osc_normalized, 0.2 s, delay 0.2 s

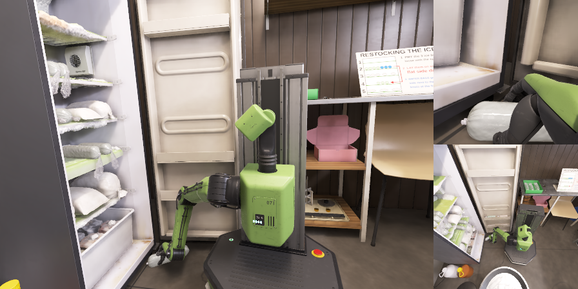R -123 -621 37, -3 -58 -81, -86 -40 32, 46, tips 14 14 124, 21 73 125, 4 77 125, -12 83 121. Base. Camera 840 102 882, -92 -33 -19, -33 94 -5

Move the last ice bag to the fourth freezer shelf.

[0.067, 0.035, 0.003, -0.029, -0.010, -0.034, 0.36, 0.000, 0.000, 0.000, 0.000, 0.000, 0.000, 0.000, 0.000, 0.000, 0.000, 0.000, 0.000, 0.000, 0.000, 0.000]
